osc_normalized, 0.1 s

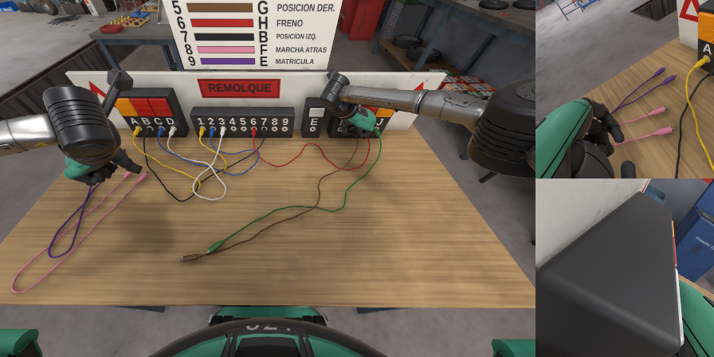R 640 -291 34, 19 -12 -98, -1 -99 12, 2, tips 15 34 106, 18 58 109, 6 45 63, -10 43 55, -22 42 50. L 403 319 127, 26 -4 -97, -15 -99 0, 13, tips 17 -27 107, 17 -67 108, 6 -44 74, -10 -40 66, -21 -39 60. Base. Head 0 46. Camera 128 0 452, 61 0 -79, 0 -100 0

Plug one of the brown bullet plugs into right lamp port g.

[-0.022, 0.005, 0.043, 0.000, 0.000, 0.000, 0.87, -0.001, -0.014, 0.002, 0.000, 0.010, -0.002, 0.000, 0.000, 0.000, 0.000, 0.000, 0.000, 0.000, 0.000, 0.000, -0.056, -0.063, -0.020, -0.005, 0.002, 0.223, 0.73, 0.000, 0.000, 0.000, 0.000, 0.000, 0.000, 0.000, 0.000, 0.000, 0.000, 0.000, 0.000, 0.000, 0.000, 0.000, 0.000, 0.000, 0.000, 0.000, 0.000]
